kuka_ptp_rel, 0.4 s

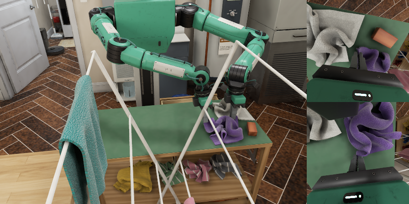R joints 84 -13 -102 57 85 -68 -17, 627 217 877, 14 12 -98, 99 -2 14, 4. L joints 66 53 -73 93 -106 85 127, 622 345 878, 5 0 -100, 100 -2 5, 4. Torso joints 652. Base. Camera 1498 -81 1531, -85 7 -53, 10 99 -4

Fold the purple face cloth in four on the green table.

R: PTP_REL {A1 3.18, A2 3.62, A3 1.43, A4 5.34, A5 1.36, A6 -2.67, A7 1.46}
R: GRIP(0.0)
L: PTP_REL {A1 2.73, A2 -0.68, A3 1.22, A4 1.11, A5 1.93, A6 4.14, A7 1.27}
L: GRIP(0.0)
